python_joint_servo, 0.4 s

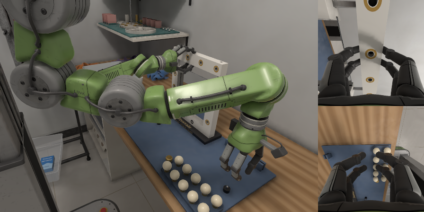R joints 33 -16 79 44 130 135 -84, 434 -431 975, 0 0 -100, -100 -1 0, 22, tips 19 -19 147, 18 19 147, -18 19 147, -18 -19 146. L joints -28 -15 30 95 113 39 43, 626 40 1137, 100 0 0, 0 0 100, 43, tips 18 29 145, 18 -30 146, -18 -30 146, -18 29 145. Torso joints 797. Base. Camera 40 -646 1391, 46 74 -50, 86 -52 2
right.servo_j([0.583, -0.284, 1.374, 0.766, 2.262, 2.354, -1.467])
right.gripper.move(0.022)
right.move_thumb(0.019, -0.019, 0.147)
right.move_index(0.018, 0.019, 0.147)
right.move_middle(-0.018, 0.019, 0.147)
right.move_ring(-0.018, -0.019, 0.146)
left.servo_j([-0.489, -0.269, 0.522, 1.665, 1.965, 0.681, 0.744])
left.gripper.move(0.043)
left.move_thumb(0.018, 0.029, 0.145)
left.move_index(0.018, -0.030, 0.146)
left.move_middle(-0.018, -0.030, 0.146)
left.move_ring(-0.018, 0.029, 0.145)
torso.move(0.797)
base.move(0.000, 0.000, 0.000)

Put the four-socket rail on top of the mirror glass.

right.move_thumb(0.019, -0.019, 0.146)
left.servo_j([-0.489, -0.267, 0.512, 1.664, 1.951, 0.676, 0.765])
left.gripper.move(0.028)
left.move_thumb(0.018, -0.012, 0.125)
left.move_index(0.018, 0.026, 0.111)
left.move_middle(-0.018, 0.025, 0.111)
left.move_ring(-0.018, -0.026, 0.111)
